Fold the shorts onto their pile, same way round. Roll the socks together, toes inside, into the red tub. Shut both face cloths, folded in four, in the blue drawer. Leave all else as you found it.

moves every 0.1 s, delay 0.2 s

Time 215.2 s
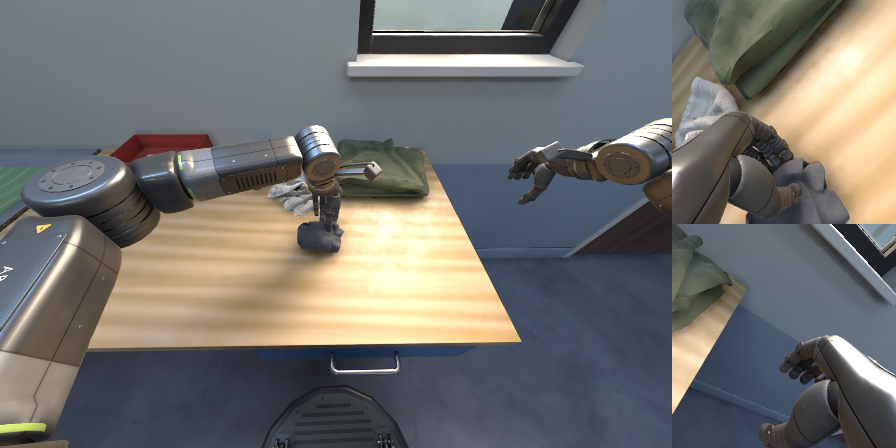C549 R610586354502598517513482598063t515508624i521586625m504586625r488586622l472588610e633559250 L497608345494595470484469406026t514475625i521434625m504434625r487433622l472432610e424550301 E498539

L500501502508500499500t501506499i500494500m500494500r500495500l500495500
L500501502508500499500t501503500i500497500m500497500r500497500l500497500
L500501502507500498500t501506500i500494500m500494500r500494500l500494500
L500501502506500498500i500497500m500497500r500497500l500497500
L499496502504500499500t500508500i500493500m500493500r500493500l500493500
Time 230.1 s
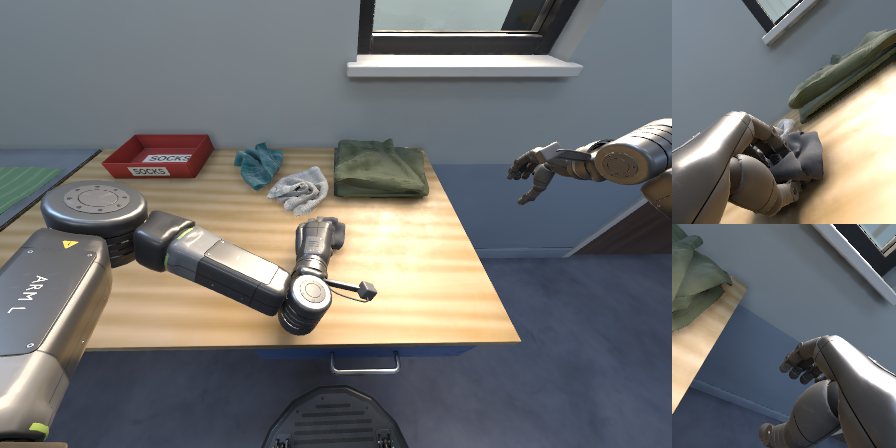C549 R610586355502598517513482598063t515508624i521586625m504586625r488586622l472588610e633559251 L493610334502579562497562421021t516470624i521434626m504434626r487437622l472434609e419559300 E498539

L499503500511500500500t499496500e505515500
L499502500507500500500t500494498i499506498r500506500l500505500
Lt501485495i499510497m500506498
Lt502478492i499514495m500508497
Lt502478491i499514495l501502500
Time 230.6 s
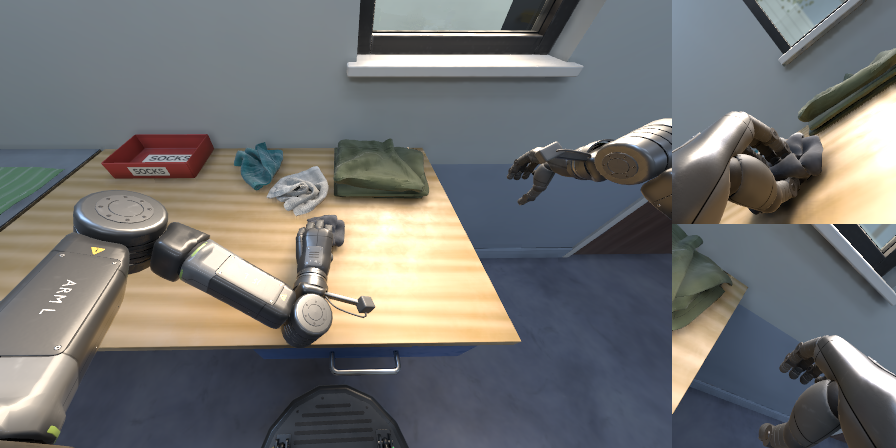C549 R610586355502598517513482598063t515508624i521586625m504586625r488586622l472588610e633559251 L494611334503567574498574433013t515467624i521438626m504439626r487441622l472441610e422564300 E498539

Lt502478491i499515495m500507497
Lr501503499
Lt502479491
Lt502478491i500516494m501508497r501504499l500501500
hold
Li499517494
hold
Lt502478491l500501500
Lm500508497
hold
L499499500
L499495500498499500500r500504499
L499491501497499500500t502477491
